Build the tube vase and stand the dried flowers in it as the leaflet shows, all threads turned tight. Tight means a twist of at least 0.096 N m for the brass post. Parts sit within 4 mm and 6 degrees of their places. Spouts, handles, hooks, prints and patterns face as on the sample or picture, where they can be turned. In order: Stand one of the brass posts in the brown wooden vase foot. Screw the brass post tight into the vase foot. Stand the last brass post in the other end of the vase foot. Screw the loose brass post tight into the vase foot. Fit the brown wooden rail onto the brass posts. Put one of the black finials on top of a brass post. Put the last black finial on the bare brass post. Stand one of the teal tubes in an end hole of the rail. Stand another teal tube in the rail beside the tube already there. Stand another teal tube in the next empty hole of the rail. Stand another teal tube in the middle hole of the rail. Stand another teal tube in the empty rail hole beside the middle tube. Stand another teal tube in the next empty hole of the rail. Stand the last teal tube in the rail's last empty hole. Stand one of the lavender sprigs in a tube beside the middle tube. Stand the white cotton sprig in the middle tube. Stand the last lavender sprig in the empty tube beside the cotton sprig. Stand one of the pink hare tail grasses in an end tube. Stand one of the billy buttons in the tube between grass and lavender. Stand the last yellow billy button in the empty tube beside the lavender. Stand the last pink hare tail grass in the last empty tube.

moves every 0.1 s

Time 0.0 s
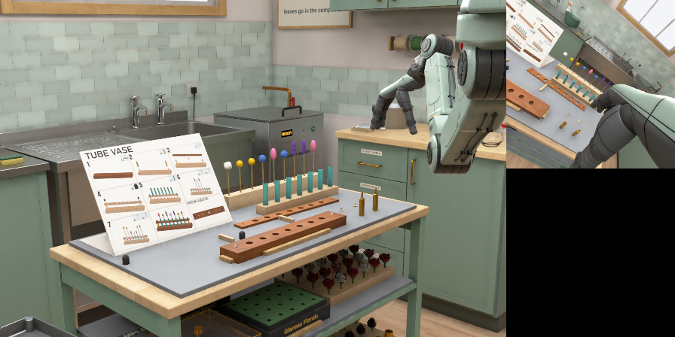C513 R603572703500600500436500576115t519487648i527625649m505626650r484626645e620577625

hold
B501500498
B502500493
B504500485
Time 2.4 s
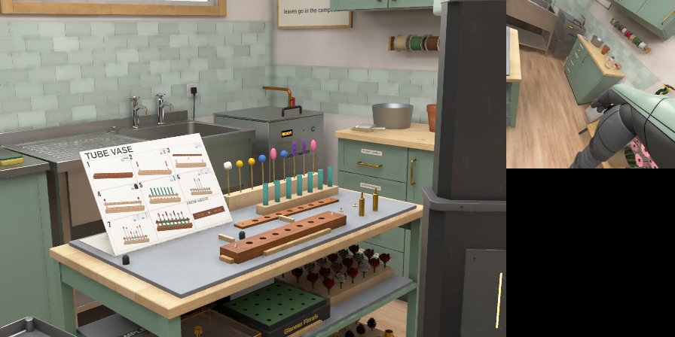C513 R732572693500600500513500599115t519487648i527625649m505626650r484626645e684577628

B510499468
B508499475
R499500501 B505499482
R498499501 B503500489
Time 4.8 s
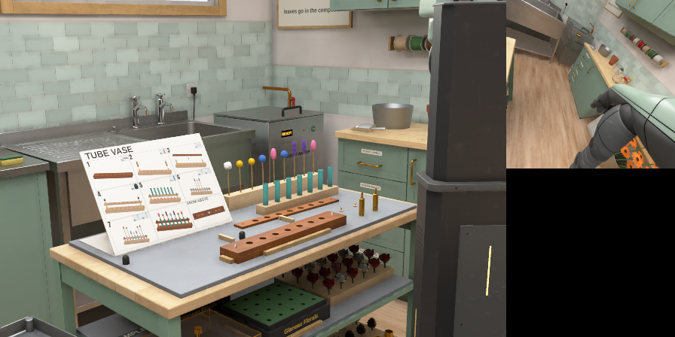C513 R719572742500600500501500600115t519487648i527625649m505626650r484626645e680577671

Rm500498500
Ri497500500m500477498r500488501
Ri495500500m501448482r500451492
Ri493500499m502435455r501430465
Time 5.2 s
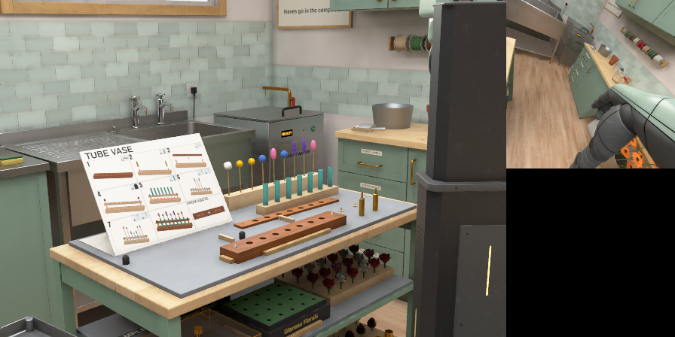C513 R719572742500600500501500600099t519487648i524624649m506586640r484592643e680577671

Rm502453450r503440438
Rm502480464r502472445
Rr501494469
Rm500498492r501500491
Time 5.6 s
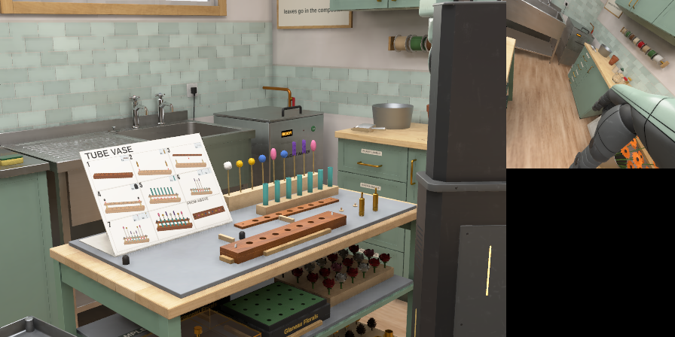C513 R719572742500600500501500600081t520487647i520621650m508553595r486549582e680577671

Ri499500500m500499494
R492502503t500503501i500497500r500500499
R480506508500498500500t500507501i500494500
R467509512500497500500t500510501i500491500
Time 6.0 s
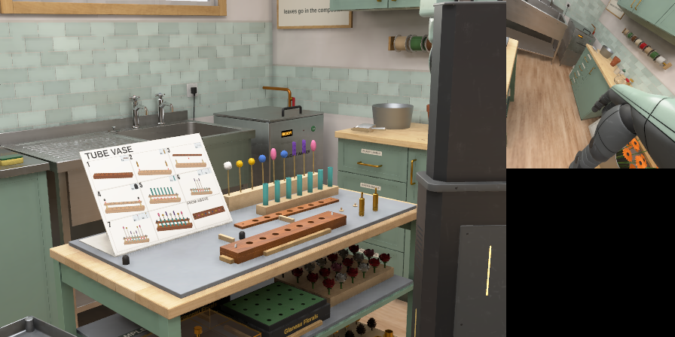C513 R713574744500600500499500600072t520492649i520615650m508552590r486548580e678579672

R456511515501497500500t500511500i500491500
R451514514501496500500t500510500i500490500
R450515511501496500500t500510500i500490500
R450514508500496501500t500511500i500489500
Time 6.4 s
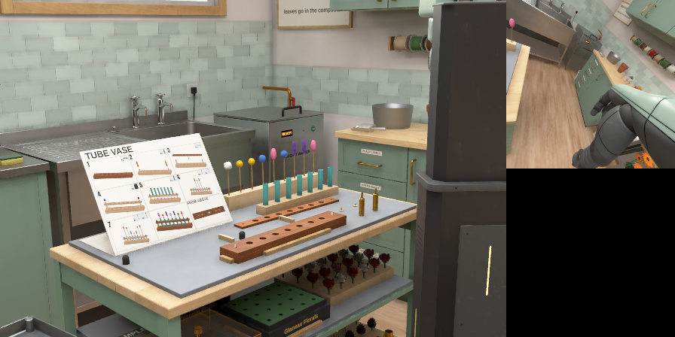C513 R694579750500600501494499600056t520503649i520604650m508552590r486548580e666587674

R449514506500496501500t500511500i500489500
R449515502501496500500t500511500i500489500
R449516499501496501500t500510500i500489500
R450515495501495501500t500510500i500495500
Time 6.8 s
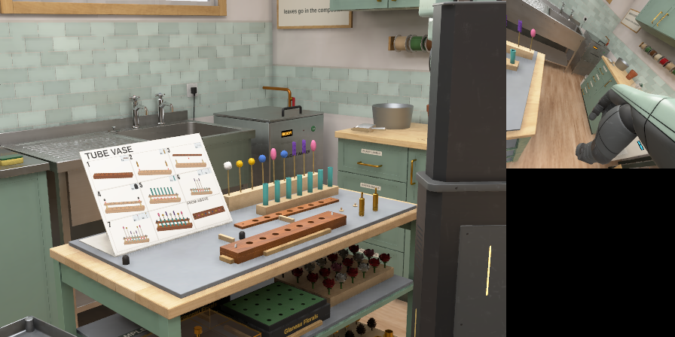C513 R669587751500600503488497599033t520518649i520589650m508552589r486548580e653595673

R450515492500495501500t500510500i500495500
R451515490500496501500t500499500
R451515487501496500500t500506499i501488498m500500498r500500498
R451515484501496500500t499500500i500498500m500501500r501500500
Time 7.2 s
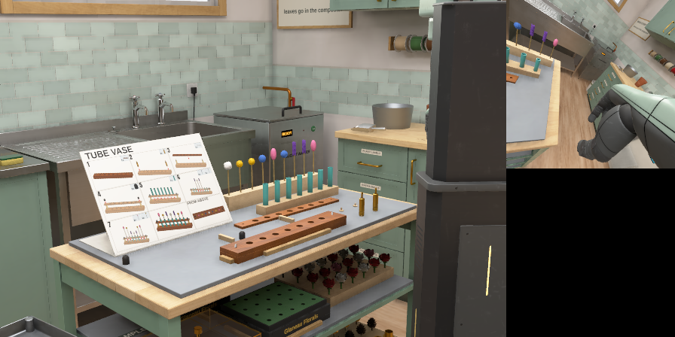C513 R646593747500600504481496598023t520524648i520582649m508552588r486549579e640604667

R452515483500496501500t500504500
R453515483500496501500t500504500i500498500r500500501
R453515483500495501500t501514498i501487497m500500497r499500497
R452515483500495501500t500502500i500501500m500500501r499500500
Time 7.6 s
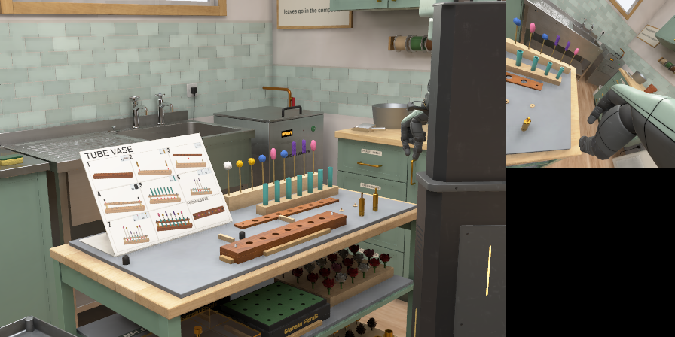C513 R625600739499600505475495597012t520533648i521576648m508553587r486549578e629611658

R452515483500496501500i499505501m500500501r500500501
R453516482501496501500
R453517483501496501500
R459523485500496501500
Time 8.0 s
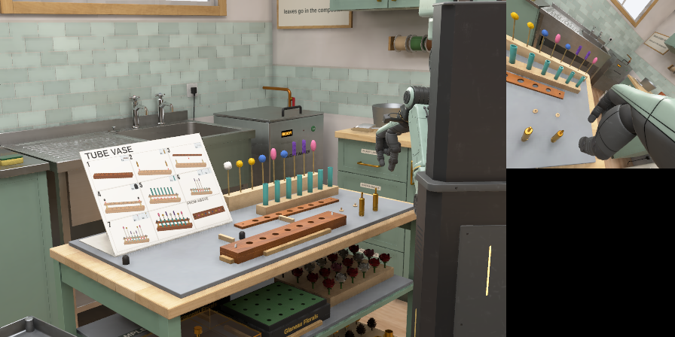C513 R603608732498600506469494595020t519529649i520583650m508553589r487548580e619616647

R469531488500497501500t500499500
R481533493
R491528497
R498518499
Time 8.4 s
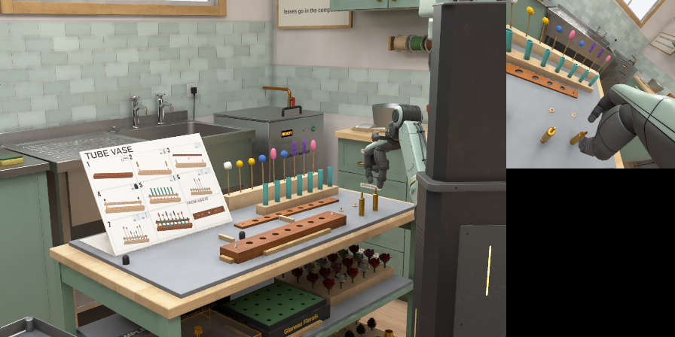C513 R596619730498600505467494594021t519528649i520584650m508553589r487548580e617619634

hold
R500501500
R500500500
Ri500499500
R502500502t500504500i500496500
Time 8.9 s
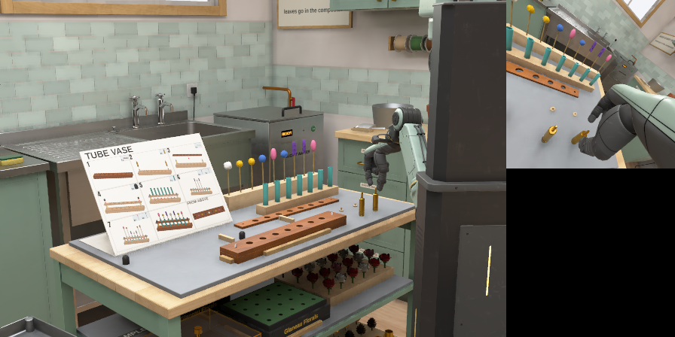C513 R596621730498600506467494594021t519528649i520583650m508553589r487548580e617620633

R504501505500500499500t500505500i500495500
R504504505i500494500
R502509502t500504500i501494500
R501513500t500504500i501494500
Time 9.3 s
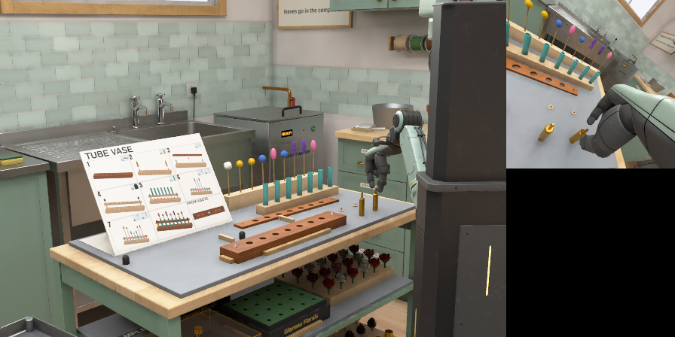C513 R597624731498600505467494594011t519534649i521576650m508553589r487548580e617620633

R501515500t500504500i501494500
R500515500t500504500i501494500
R500514500t500504500i501494500
R500511500t500504500i500499500
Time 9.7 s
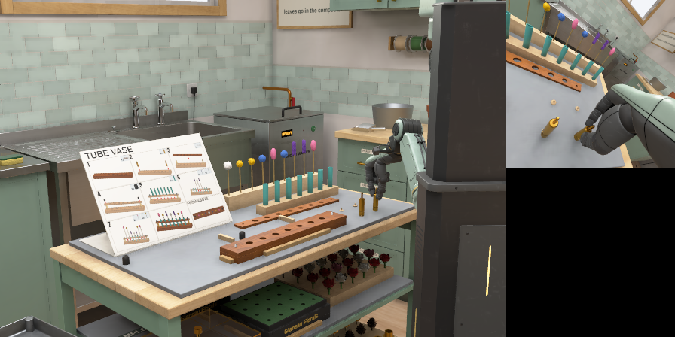C513 R597631731498600505467494594005t520538649i522571651m508553589r487548580e618620629

R500506500t500502499i500496498
R500504500t501507498i501491497m500500497r500500497
Rt501511496i502485495m500500496r500500496
Rt501513496
